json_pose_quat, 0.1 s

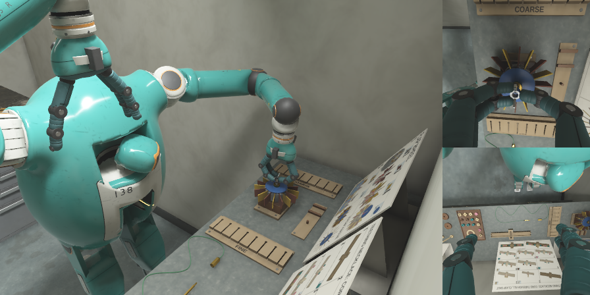R 270 -140 436, 0 1 -100, 0 100 1, 126, tips 0 -75 146, 12 74 147, -12 74 147. L 384 331 99, -6 2 -100, 100 -3 -6, 6, tips 0 13 129, 12 -10 131, -12 -10 131. Base. Camera 742 -399 660, -54 69 -48, 79 61 -2
{"right": {"position": [0.270, -0.140, 0.436], "rotation": [0.001, 0.001, 1.000, 0.003], "gripper": 0.126, "thumb": [0.000, -0.075, 0.146], "index": [0.012, 0.074, 0.147], "middle": [-0.012, 0.074, 0.147]}, "left": {"position": [0.384, 0.331, 0.099], "rotation": [0.029, -0.719, -0.695, 0.014], "gripper": 0.006, "thumb": [0.000, 0.013, 0.129], "index": [0.012, -0.010, 0.131], "middle": [-0.012, -0.010, 0.131]}, "base": [0.000, 0.000, 0.000]}

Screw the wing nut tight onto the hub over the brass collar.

{"left": {"position": [0.384, 0.331, 0.093], "rotation": [0.028, -0.719, -0.695, 0.014], "gripper": 0.000, "thumb": [0.000, 0.010, 0.128], "index": [0.012, -0.008, 0.129], "middle": [-0.012, -0.007, 0.129]}}
